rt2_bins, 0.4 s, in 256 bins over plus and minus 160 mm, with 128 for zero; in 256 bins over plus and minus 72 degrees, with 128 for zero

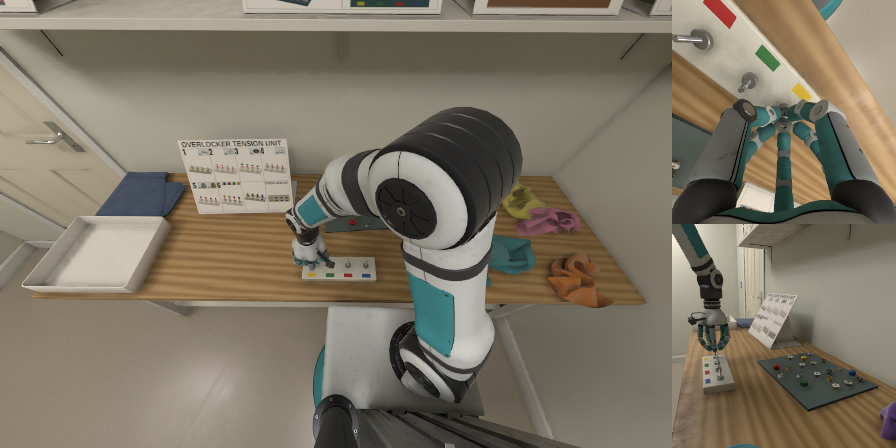R 345 290 72, 0 0 -100, 13 99 0, 22, tips 0 -19 146, 18 -7 146, 12 15 146, -11 15 146, -18 -6 145. Camera 13 192 782, 57 2 -82, 5 -100 0

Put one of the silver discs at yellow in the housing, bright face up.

0 128 128 125 128 128 128 243 128 128 128 128 128 128 128 128 128 128 128 128 128 128 128
